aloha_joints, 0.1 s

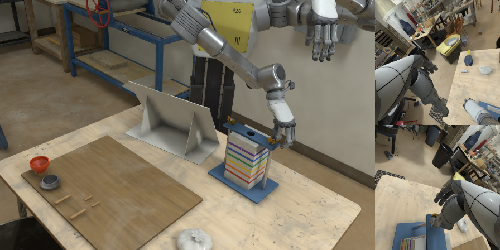R joints 99 13 -109 102 46 -61 115, 566 186 259, 0 -1 -100, 96 29 0, 44, tips 14 20 134, 25 80 135, 6 80 135, -11 43 71. L joints 85 64 -47 119 76 -99 70, 621 195 620, 0 0 -100, -100 0 0, 104, tips 9 10 133, 25 -112 135, 6 -113 135, -11 -113 131. Torso joints 829. Base. Camera 1613 -204 953, -85 4 -52, 2 100 6
[1.484, 1.113, -0.816, 2.085, 1.322, -1.725, 1.225, 1.00, 0.009, 0.010, 0.133, 0.025, -0.112, 0.135, 0.006, -0.113, 0.135, -0.011, -0.113, 0.131, 1.733, 0.221, -1.907, 1.778, 0.810, -1.058, 2.002, 0.42, 0.014, 0.020, 0.134, 0.025, 0.080, 0.135, 0.006, 0.080, 0.135, -0.011, 0.043, 0.071, 0.829, 0.000, 0.000, 0.000]

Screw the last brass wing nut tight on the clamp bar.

[1.485, 1.112, -0.817, 2.084, 1.321, -1.725, 1.225, 1.00, 0.009, 0.010, 0.133, 0.025, -0.112, 0.135, 0.006, -0.113, 0.135, -0.011, -0.113, 0.131, 1.725, 0.215, -1.904, 1.718, 0.818, -0.996, 1.932, 0.42, 0.013, 0.020, 0.134, 0.025, 0.081, 0.135, 0.006, 0.080, 0.135, -0.011, 0.044, 0.070, 0.829, 0.000, 0.000, 0.000]
